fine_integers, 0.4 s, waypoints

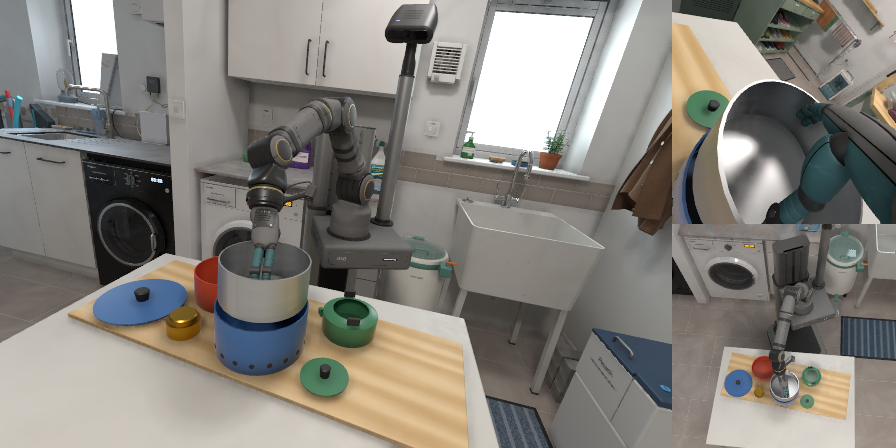R 540 -266 146, -1 6 -100, 99 -16 -2, 81, tips 1 -21 94, 18 110 90, 4 109 93. Camera 1037 -278 422, -92 22 -33, 19 97 12
53974,-26566,14564,-23568,-19950,-468,8060,55,-2064,9449,1760,10994,9015,411,10915,9267

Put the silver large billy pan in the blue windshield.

53910,-26580,12191,-23480,-19874,-515,8060,1401,-5058,6126,2364,11694,8314,62,13365,6768
